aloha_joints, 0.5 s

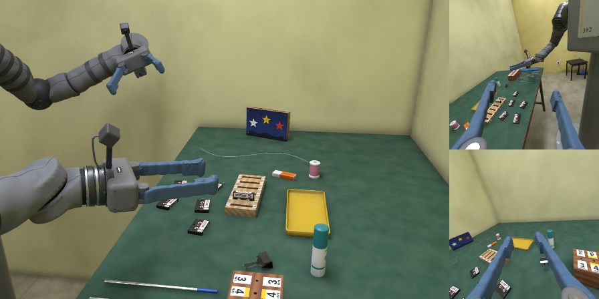R joints -50 51 8 141 115 47 87, 416 -396 178, 99 -13 -9, -13 -99 -7, 50. L joints 32 30 -20 98 -96 108 -119, 452 73 264, -30 -94 -17, -86 34 -37, 124. Camera 147 -969 475, 45 82 -37, 88 -48 -1
[0.558, 0.516, -0.346, 1.707, -1.672, 1.880, -2.078, 1.00, -0.874, 0.888, 0.145, 2.457, 2.009, 0.817, 1.511, 0.40]

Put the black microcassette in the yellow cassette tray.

[0.556, 0.516, -0.344, 1.708, -1.671, 1.880, -2.077, 1.00, -0.209, 0.438, -0.350, 2.428, 2.011, 1.535, 0.554, 0.40]
